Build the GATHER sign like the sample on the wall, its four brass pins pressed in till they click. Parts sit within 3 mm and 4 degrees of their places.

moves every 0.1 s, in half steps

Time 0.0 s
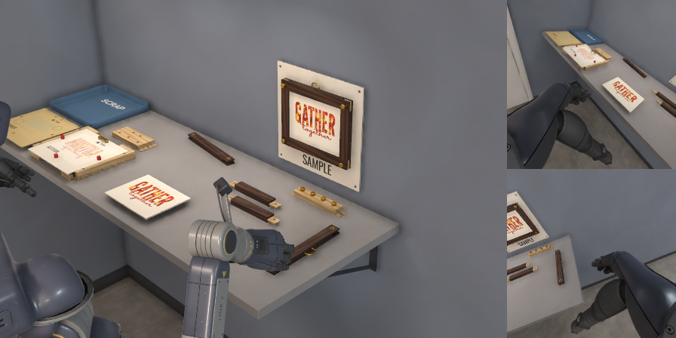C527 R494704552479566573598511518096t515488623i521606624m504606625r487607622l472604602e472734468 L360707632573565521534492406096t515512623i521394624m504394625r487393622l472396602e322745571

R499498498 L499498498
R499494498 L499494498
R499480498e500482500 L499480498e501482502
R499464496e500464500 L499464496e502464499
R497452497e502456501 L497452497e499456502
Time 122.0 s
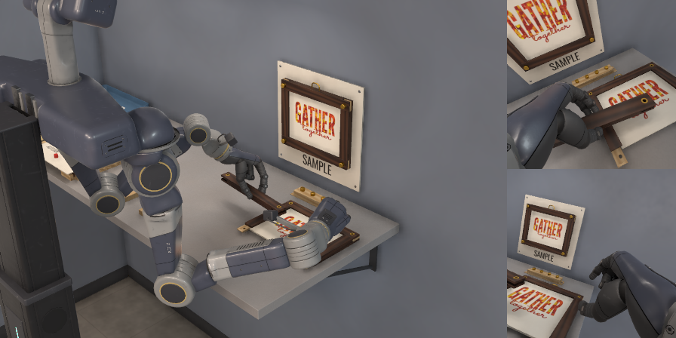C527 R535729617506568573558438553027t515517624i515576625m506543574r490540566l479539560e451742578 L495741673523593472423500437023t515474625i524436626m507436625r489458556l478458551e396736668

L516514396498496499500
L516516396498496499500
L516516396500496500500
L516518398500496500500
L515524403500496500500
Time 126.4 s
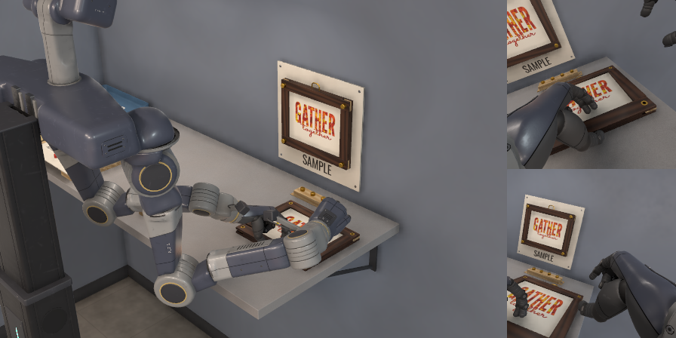C527 R535729617506568573558438553027t515517624i515576625m506543574r490540566l479539560e451742578 L508758640542590488430524433038t515480625i524427626m507426625r490460566l479460559e396737658

L504498507
hold
hold
hold
L496466501
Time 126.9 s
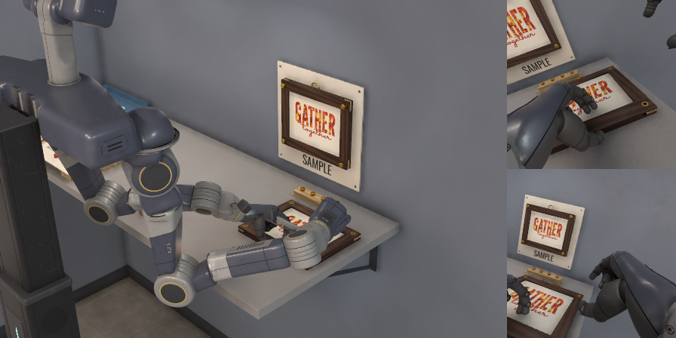C527 R535729617506568573558438553027t515517624i515576625m506543574r490540566l479539560e451742578 L509758641542590488430524433039t515480625i524427626m507426625r490460566l479460559e397737659

L494434510t500499499
L488430539
L481446561
L483470546t500501500
hold
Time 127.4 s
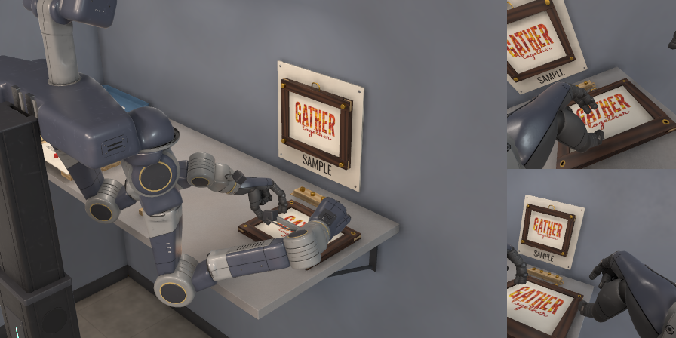C527 R535729617506568573558438553027t515517624i515576625m506543574r490540566l479539560e451742578 L506744650542590488430524433038t515479624i524427626m507426625r490460566l479460559e397737661

L498498501502500499500
hold
L498498499
Lt500506502i500491500m500497501r500500501
Lt499525500i499472496m499481499r499499514l500502507
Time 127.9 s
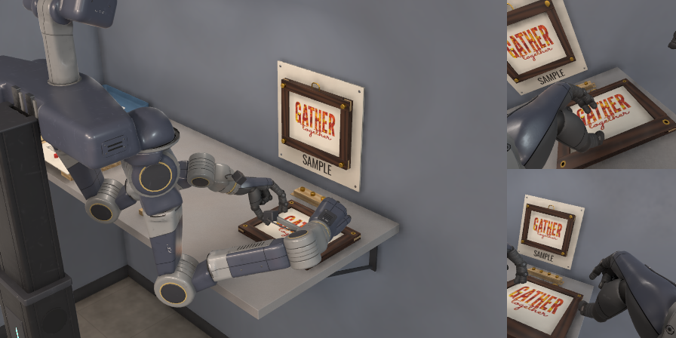C527 R535729617506568573558438553027t515517624i515576625m506543574r490540566l479539560e451742578 L506744650542590488430524433044t515483625i524422626m507425626r490460567l479460559e397737661

Lt498542493i498459490m499461493r498475542l499495528
Lt500547483i497455483m498454487r495435546l494462545
Lt500535482i498468484m498462484r499418526l490421524
Lt499517488l490422500
Lt501506494m499490493r502470492l493448480
